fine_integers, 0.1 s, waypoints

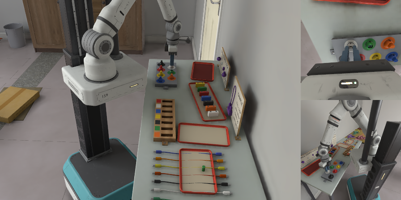R -2 483 51, 0 0 -100, 80 -60 0, 12. Base. Camera 1222 -523 846, -68 47 -56, 57 82 0
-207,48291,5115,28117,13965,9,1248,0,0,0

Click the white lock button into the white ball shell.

-209,48290,5096,28117,13961,21,2348,-103,3,0
